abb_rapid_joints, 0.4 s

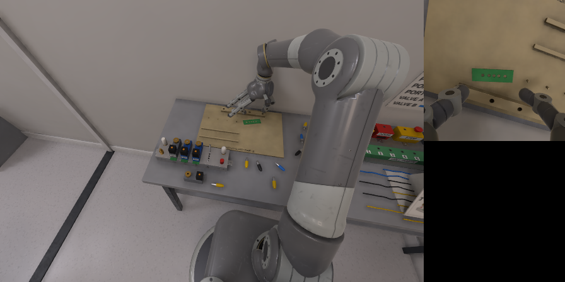R joints 1 37 18 87 -31 69 -109, 657 124 97, 0 0 -100, -35 94 0, 74, tips 0 -50 176, 30 124 157, 0 48 178, -30 125 157. Torso joints 694. Camera 10 175 731, 55 14 -83, 24 -97 0
MoveAbsJ [0.9,36.7,18.0,86.9,-31.4,68.9,-108.9], vmax, fine, tool0;
g_MoveTo 74.2;
Set_thumb [0.0,-49.7,175.7];
Set_index [30.3,124.4,156.7];
Set_middle [0.0,47.8,178.1];
Set_ring [-30.3,124.7,157.0];
Set_torso [693.6];

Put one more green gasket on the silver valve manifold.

MoveAbsJ [0.9,36.9,18.0,87.3,-31.2,67.8,-108.3], vmax, fine, tool0;
g_MoveTo 74.6;
Set_thumb [0.0,-49.9,175.7];
Set_index [30.3,124.7,156.4];
Set_middle [0.0,47.8,178.2];
Set_ring [-30.3,124.7,157.1];
